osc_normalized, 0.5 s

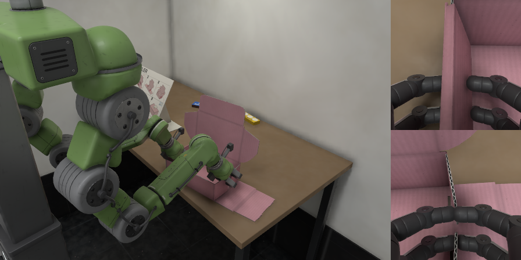R 514 -183 836, 60 2 -80, 3 -100 0, 0, tips 18 -6 129, 18 4 128, -18 7 131, -18 -7 131. L 498 54 806, 52 4 -85, 6 -100 -1, 17, tips 19 18 130, 18 -16 129, -18 -15 128, -18 24 130. Base. Camera -217 -720 1541, 63 61 -49, 70 -72 0

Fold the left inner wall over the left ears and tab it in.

[-0.004, 0.003, 0.002, 0.000, -0.004, 0.000, 1.00, 0.000, 0.000, 0.000, 0.000, 0.000, 0.000, 0.000, 0.000, 0.000, 0.000, 0.000, 0.000, 0.018, 0.003, -0.092, 0.011, -0.128, -0.005, 0.96, -0.003, 0.026, 0.014, 0.000, -0.047, 0.029, 0.000, -0.048, 0.028, 0.000, 0.050, 0.034, 0.000, 0.001, 0.001]
